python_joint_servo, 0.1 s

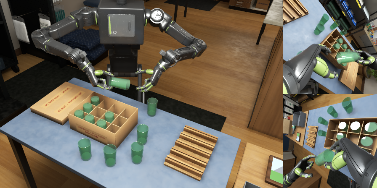R joints 75 49 -82 105 -89 39 -78, 512 -44 245, -14 95 -28, 74 -9 -66, 28, tips 14 17 124, 15 75 125, 7 45 64, -10 42 56, -22 41 51. L joints 39 56 -44 115 81 -49 89, 471 97 226, -11 -93 -34, -83 -10 54, 76, tips 15 -1 124, 23 -92 126, 6 -93 125, -10 -41 64, -22 -40 58. Torso joints 466. Base. Camera 1606 72 981, -80 3 -60, 2 100 3
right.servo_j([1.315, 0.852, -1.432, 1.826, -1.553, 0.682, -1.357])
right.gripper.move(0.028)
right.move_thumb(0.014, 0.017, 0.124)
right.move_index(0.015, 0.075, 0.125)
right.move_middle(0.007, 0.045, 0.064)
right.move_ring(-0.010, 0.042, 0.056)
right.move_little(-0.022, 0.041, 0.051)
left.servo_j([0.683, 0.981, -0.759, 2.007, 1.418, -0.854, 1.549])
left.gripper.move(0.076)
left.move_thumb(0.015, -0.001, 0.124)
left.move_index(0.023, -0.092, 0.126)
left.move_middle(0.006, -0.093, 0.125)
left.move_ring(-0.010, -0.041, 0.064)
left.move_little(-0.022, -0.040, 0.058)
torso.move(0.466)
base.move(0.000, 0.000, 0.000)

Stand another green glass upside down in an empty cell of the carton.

right.servo_j([1.412, 0.711, -1.462, 1.676, -1.597, 0.824, -1.556])
right.gripper.move(0.013)
right.move_thumb(0.017, 0.042, 0.118)
right.move_index(0.018, 0.049, 0.118)
right.move_ring(-0.011, 0.042, 0.056)
right.move_little(-0.021, 0.041, 0.051)
left.servo_j([0.767, 0.993, -0.818, 2.008, 1.313, -0.981, 1.446])
left.move_index(0.024, -0.092, 0.126)
left.move_ring(-0.010, -0.041, 0.066)
left.move_little(-0.022, -0.040, 0.059)
